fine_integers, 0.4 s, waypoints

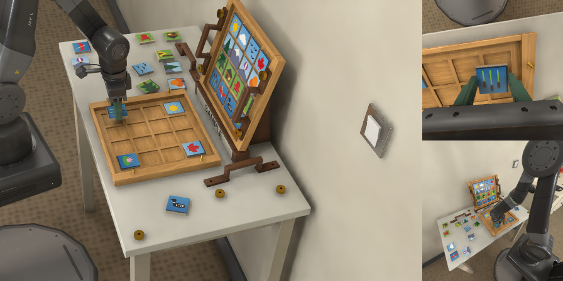R 383 -8 879, 4 2 -100, 25 97 3, 53. Base. Camera -175 -1270 2019, 43 60 -67, 85 -52 8
38293,-844,87914,3977,30739,385,5312,0,0,0

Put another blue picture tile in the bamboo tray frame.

37720,909,86320,3109,30867,548,4312,87,-3,2
